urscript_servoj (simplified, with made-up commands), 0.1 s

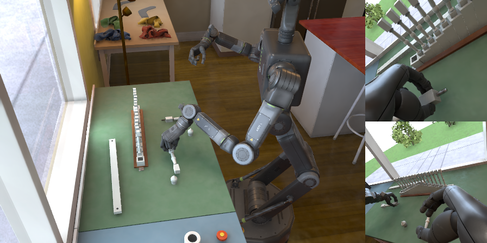R joints 1 52 16 105 111 -76 13, 373 -295 1076, -22 84 -50, 97 25 0, 24, tips 15 27 124, 24 66 125, 6 66 125, -10 40 66, -22 39 59. L joints 20 19 -31 103 -5 -90 54, 473 193 854, -1 4 -100, -91 -42 0, 17, tips 14 -29 124, 25 -60 125, 9 -62 125, -10 -40 60, -21 -40 54. Torso joints 376. Base. Camera 287 1373 1893, 9 -80 -59, -99 -10 0
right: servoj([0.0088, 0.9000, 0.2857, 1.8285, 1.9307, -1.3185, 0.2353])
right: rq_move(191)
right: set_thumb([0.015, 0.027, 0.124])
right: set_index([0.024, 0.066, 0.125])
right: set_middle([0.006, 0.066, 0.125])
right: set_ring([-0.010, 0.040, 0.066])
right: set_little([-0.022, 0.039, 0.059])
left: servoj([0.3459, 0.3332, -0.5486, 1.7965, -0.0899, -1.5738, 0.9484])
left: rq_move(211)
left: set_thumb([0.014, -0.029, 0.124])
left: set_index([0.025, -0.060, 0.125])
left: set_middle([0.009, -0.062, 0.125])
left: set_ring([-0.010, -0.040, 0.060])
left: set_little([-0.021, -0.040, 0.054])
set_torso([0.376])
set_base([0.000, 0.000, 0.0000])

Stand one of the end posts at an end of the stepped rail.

right: servoj([0.0087, 0.9004, 0.2859, 1.8300, 1.9303, -1.3180, 0.2368])
right: rq_move(190)
right: set_thumb([0.016, 0.027, 0.124])
right: set_index([0.024, 0.067, 0.125])
right: set_middle([0.006, 0.067, 0.125])
right: set_little([-0.021, 0.039, 0.058])
left: servoj([0.3304, 0.3894, -0.4375, 1.9179, 0.0632, -1.5680, 0.9359])
left: rq_move(250)
left: set_thumb([0.020, -0.067, 0.106])
left: set_index([0.020, -0.041, 0.116])
left: set_middle([0.006, -0.044, 0.116])
left: set_ring([-0.010, -0.041, 0.057])
left: set_little([-0.021, -0.040, 0.052])
set_base([0.000, 0.000, -0.0002])
